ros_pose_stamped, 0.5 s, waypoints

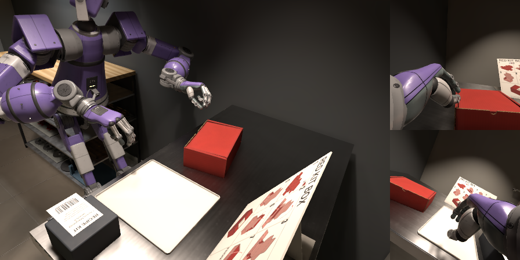R 520 -148 121, 39 23 -89, 89 17 43, 28, tips 15 25 124, 24 68 125, 6 68 125, -10 40 67. L 528 212 136, 73 -30 -61, -65 -58 -49, 3, tips 15 -38 123, 24 -56 124, 6 -57 124, -10 -40 65. Base. Camera 1110 -507 558, -56 66 -50, 74 67 5
right_pose: {position: {x: 0.5196, y: -0.1476, z: 0.1205}, orientation: {x: 0.605, y: 0.762, z: 0.217, w: 0.081}}
right_gripper: {position: 0.0280}
right_thumb: {thumb_x: 0.0154, thumb_y: 0.0252, thumb_z: 0.1244}
right_index: {index_x: 0.0237, index_y: 0.0680, index_z: 0.1254}
right_middle: {middle_x: 0.0061, middle_y: 0.0683, middle_z: 0.1250}
right_ring: {ring_x: -0.0100, ring_y: 0.0401, ring_z: 0.0665}
left_pose: {position: {x: 0.5281, y: 0.2116, z: 0.1360}, orientation: {x: -0.774, y: 0.454, z: -0.436, w: 0.064}}
left_gripper: {position: 0.0030}
left_thumb: {thumb_x: 0.0155, thumb_y: -0.0382, thumb_z: 0.1230}
left_index: {index_x: 0.0235, index_y: -0.0556, index_z: 0.1245}
left_middle: {middle_x: 0.0064, middle_y: -0.0567, middle_z: 0.1240}
left_ring: {ring_x: -0.0100, ring_y: -0.0404, ring_z: 0.0653}
base: {forward: 0.0000, left: 0.0000, turn_left: 0.000}

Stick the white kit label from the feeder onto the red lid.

right_pose: {position: {x: 0.5315, y: -0.2703, z: 0.1113}, orientation: {x: 0.582, y: 0.730, z: 0.337, w: 0.126}}
right_gripper: {position: 0.0289}
right_thumb: {thumb_x: 0.0155, thumb_y: 0.0248, thumb_z: 0.1246}
right_index: {index_x: 0.0238, index_y: 0.0683, index_z: 0.1255}
right_middle: {middle_x: 0.0061, middle_y: 0.0688, middle_z: 0.1251}
right_ring: {ring_x: -0.0100, ring_y: 0.0401, ring_z: 0.0668}
left_pose: {position: {x: 0.5697, y: 0.2247, z: 0.1480}, orientation: {x: -0.730, y: 0.602, z: -0.311, w: 0.086}}
left_gripper: {position: 0.0083}
left_thumb: {thumb_x: 0.0148, thumb_y: -0.0350, thumb_z: 0.1240}
left_index: {index_x: 0.0239, index_y: -0.0581, index_z: 0.1251}
left_middle: {middle_x: 0.0059, middle_y: -0.0586, middle_z: 0.1254}
left_ring: {ring_x: -0.0100, ring_y: -0.0404, ring_z: 0.0662}
base: {forward: 0.0002, left: -0.0001, turn_left: 0.000}
